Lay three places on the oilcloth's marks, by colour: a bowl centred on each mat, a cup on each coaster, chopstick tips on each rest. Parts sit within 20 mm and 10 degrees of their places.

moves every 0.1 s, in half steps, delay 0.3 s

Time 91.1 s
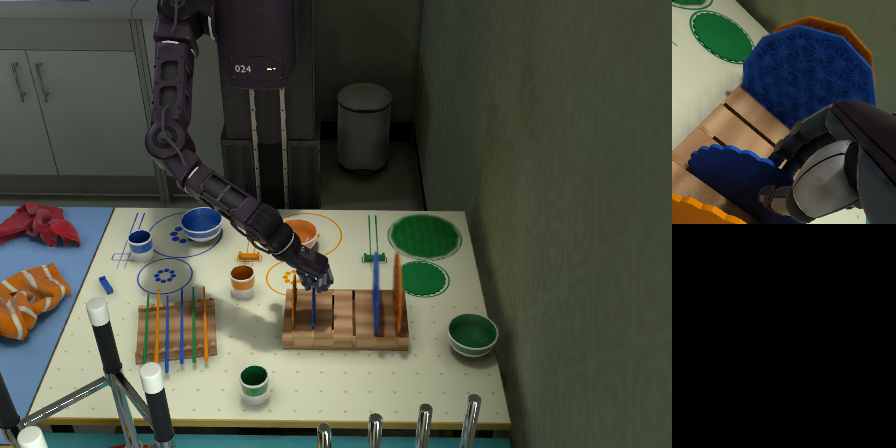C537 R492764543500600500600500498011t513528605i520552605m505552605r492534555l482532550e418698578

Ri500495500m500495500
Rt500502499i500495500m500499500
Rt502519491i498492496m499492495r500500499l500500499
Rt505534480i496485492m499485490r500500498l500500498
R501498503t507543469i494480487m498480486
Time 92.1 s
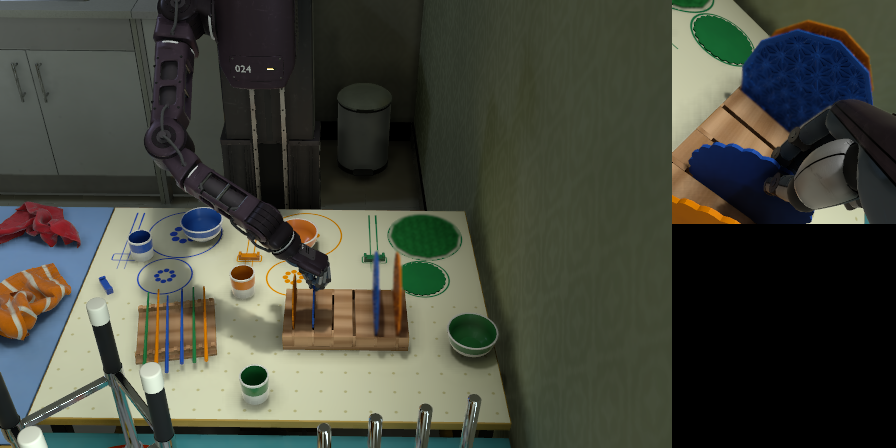C537 R492761544500600500600500499000t513536604i520545605m505545605r492534553l482533548e418697578

R501474503r500500498l500500498
R501486503
Rr500501498
R502498501
hold
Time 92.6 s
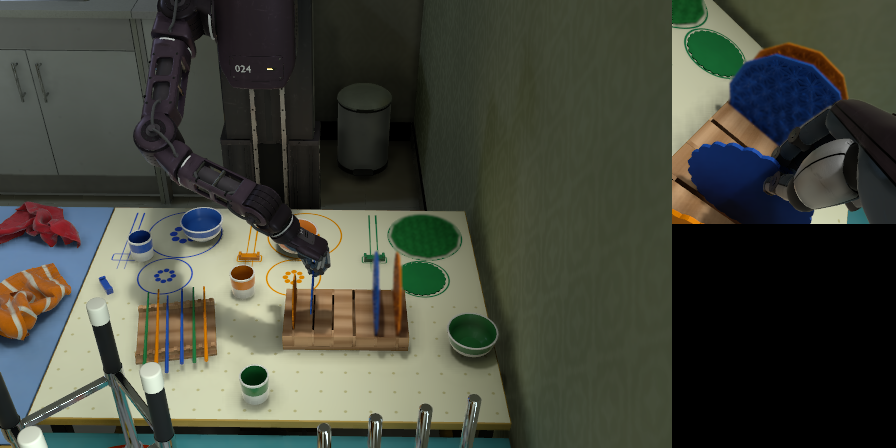C537 R492752544500600500600500499000t513536604i520545605m505545605r492534550l482533545e414693575

hold
Rt506539471r500501499l500501499
R502500516
R502500540e480498500
R502500564
R502498580
R502500589
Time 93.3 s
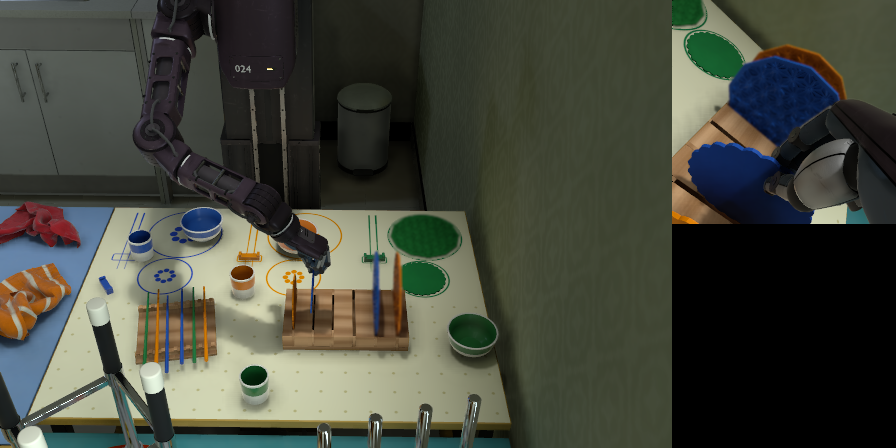C537 R492752544500600500600500499000t513536604i520545605m506545605r492536548l482534543e413693575

R503500593
R499498591
R491494586501500503500
R473490571501500507500
R450484554501500513500
